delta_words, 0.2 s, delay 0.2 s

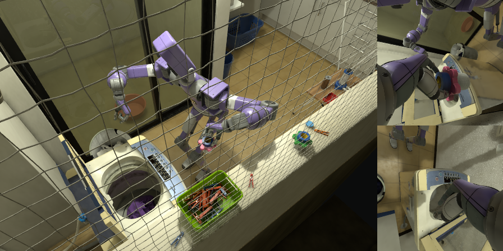R -443 1218 1001, -56 73 -39, 83 50 -27, 11, tips 15 28 124, 15 65 126, 6 43 74, -10 40 66. L 73 1139 788, -42 82 -39, 68 0 -73, 32, tips 16 -15 124, 16 -79 125, 6 -45 63, -10 -43 56. Base. Camera 2300, -2 79 62, 100 2 0

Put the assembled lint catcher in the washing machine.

R away 1 open 1t500500500i500500499m500500500r500500500 L away 1 close 15t502476495i502524495m500500500r500500500 B505501482
